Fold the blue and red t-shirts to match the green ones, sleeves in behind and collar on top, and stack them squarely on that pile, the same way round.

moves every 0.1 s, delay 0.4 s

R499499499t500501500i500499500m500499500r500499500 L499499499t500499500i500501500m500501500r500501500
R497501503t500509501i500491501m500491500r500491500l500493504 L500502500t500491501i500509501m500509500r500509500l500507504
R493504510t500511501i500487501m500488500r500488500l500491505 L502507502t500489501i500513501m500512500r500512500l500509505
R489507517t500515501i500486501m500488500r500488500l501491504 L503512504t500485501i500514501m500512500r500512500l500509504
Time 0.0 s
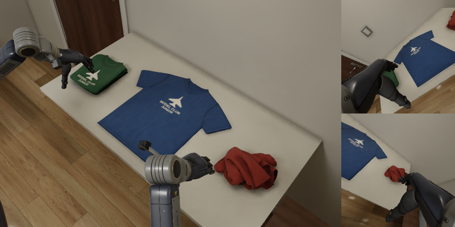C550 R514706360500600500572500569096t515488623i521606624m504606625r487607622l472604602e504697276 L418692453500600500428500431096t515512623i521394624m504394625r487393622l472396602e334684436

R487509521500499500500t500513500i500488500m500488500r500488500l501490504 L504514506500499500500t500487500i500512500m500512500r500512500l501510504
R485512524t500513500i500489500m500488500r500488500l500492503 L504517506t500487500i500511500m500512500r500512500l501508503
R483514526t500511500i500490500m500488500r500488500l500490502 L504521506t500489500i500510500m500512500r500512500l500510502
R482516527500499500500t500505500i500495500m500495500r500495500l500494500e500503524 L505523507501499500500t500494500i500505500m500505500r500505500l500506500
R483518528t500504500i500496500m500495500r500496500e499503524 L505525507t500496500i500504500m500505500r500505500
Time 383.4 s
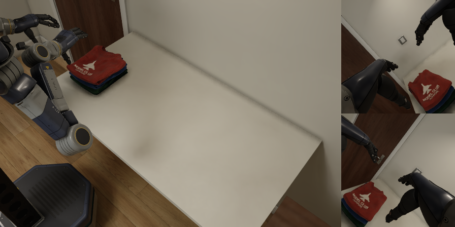C550 R406692496517586547530450581096t515488623i521604625m504606625r487606621l472605602e421709396 L373695521544585531431553451096t515513623i521396625m504393626r487393621l472396602e274715511

hold
hold
hold
hold
hold
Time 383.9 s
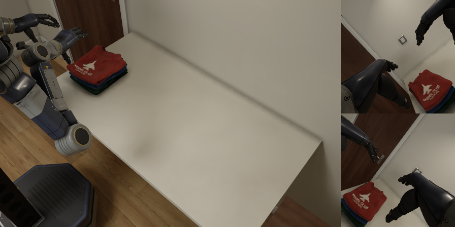C550 R406692496517586547530450581096t515488623i521604625m504606625r487606621l472605602e421708395 L373695521544585531431553451096t515513623i521396625m504393626r487393621l472396602e273714511

hold
hold
hold
hold
hold
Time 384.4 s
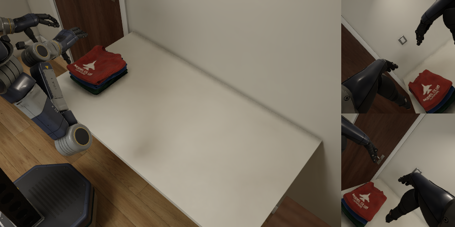C550 R406692496518586547530450581096t515488623i521604625m504606625r487606621l472605602e421708395 L373695521544584531431553451096t515513623i521396625m504393626r487393621l472396602e273714511

done
